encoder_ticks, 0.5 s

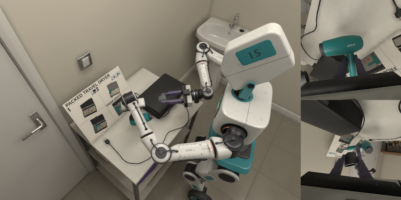R joints 97 18 -108 139 8 -92 103, 450 39 204, 89 39 -25, -42 91 -6, 45. L joints 83 35 -69 75 94 -87 -15, 579 143 129, 9 -38 -92, 82 55 -15, 28. Torso joints 315. Base. Camera 220 748 1106, 26 -57 -78, -90 -43 2
3154,2258,818,3627,2138,1000,3220,45,2990,2443,1267,2900,3114,1057,1874,28,315,0,0,2048

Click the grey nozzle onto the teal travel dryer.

3111,2073,747,3517,1994,943,3243,36,2990,2441,1273,2891,3123,1057,1886,0,315,0,0,2048
